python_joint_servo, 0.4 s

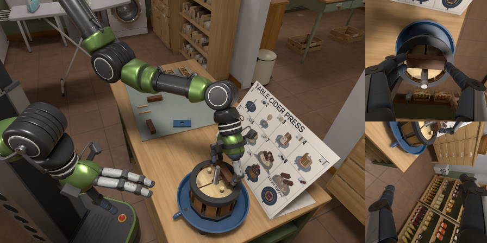R joints -8 -17 133 0 -106 0, 458 -171 295, 76 10 -64, 63 9 77, 126, tips 0 -75 146, 12 74 147, -12 74 147. L joints -13 27 68 27 -65 135, 661 41 197, 0 0 -100, 61 -79 0, 75, tips 0 46 145, 12 -46 146, -12 -46 146. Torso joints 822. Base. Camera 639 -407 773, -18 72 -67, 97 25 1
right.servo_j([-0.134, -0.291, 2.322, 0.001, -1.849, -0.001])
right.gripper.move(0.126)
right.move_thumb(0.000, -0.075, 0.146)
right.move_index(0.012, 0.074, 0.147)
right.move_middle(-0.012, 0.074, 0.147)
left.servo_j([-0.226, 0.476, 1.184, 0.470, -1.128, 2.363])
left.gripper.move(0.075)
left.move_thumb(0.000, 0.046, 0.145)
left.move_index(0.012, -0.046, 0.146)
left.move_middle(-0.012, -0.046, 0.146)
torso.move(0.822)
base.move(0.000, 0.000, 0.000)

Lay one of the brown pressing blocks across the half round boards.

left.servo_j([-0.223, 0.476, 1.120, 0.489, -1.078, 2.321])
left.gripper.move(0.061)
left.move_thumb(0.000, 0.036, 0.145)
left.move_index(0.012, -0.039, 0.146)
left.move_middle(-0.012, -0.038, 0.146)
